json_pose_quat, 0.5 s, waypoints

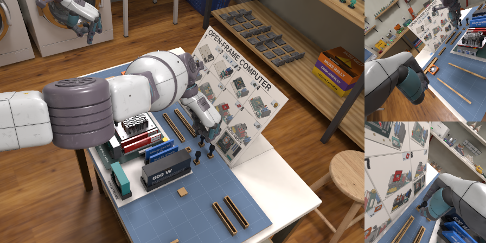R 919 -153 69, -1 0 -100, 36 -93 0, 10, tips 22 36 153, 24 79 155, 9 54 93. L 670 327 183, 0 1 -100, -95 33 0, 0, tips 30 -54 100, 26 -60 154, 8 -54 93. Camera 501 -738 926, 33 58 -75, 91 -41 8
{"right": {"position": [0.919, -0.153, 0.069], "rotation": [0.002, -0.983, -0.185, 0.003], "gripper": 0.010, "thumb": [0.022, 0.036, 0.153], "index": [0.024, 0.079, 0.155], "middle": [0.009, 0.054, 0.093]}, "left": {"position": [0.670, 0.327, 0.183], "rotation": [0.004, -0.581, 0.814, 0.003], "gripper": 0.000, "thumb": [0.030, -0.054, 0.100], "index": [0.026, -0.060, 0.154], "middle": [0.008, -0.054, 0.093]}}

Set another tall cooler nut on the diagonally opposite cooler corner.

{"right": {"rotation": [0.002, -0.983, -0.185, 0.002], "gripper": 0.002, "thumb": [0.022, 0.041, 0.153], "index": [0.025, 0.072, 0.155], "middle": [0.009, 0.054, 0.092]}, "left": {"position": [0.669, 0.327, 0.183], "thumb": [0.030, -0.054, 0.101], "index": [0.026, -0.059, 0.154], "middle": [0.008, -0.054, 0.094]}}
